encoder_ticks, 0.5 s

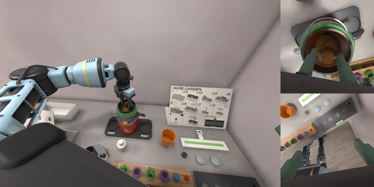R joints -3 135 43 116 -45 85 -132, 348 -257 1245, 0 0 -100, 0 -100 0, 110. L joints 109 52 -95 105 93 -88 40, 469 271 1030, 0 -1 -100, -21 -98 1, 41. Torso joints 488. Base. Head 23 38. Camera 132 34 1423, 72 31 -62, 40 -92 0
2010,3585,2535,3370,1538,3013,550,110,3292,2644,971,3238,3103,1051,2501,41,488,0,0,2048,2315,2480

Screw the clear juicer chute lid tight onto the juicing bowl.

2023,3594,2548,3338,1560,3047,538,110,3315,2646,978,3243,3123,1031,2504,41,488,0,0,2048,2314,2480
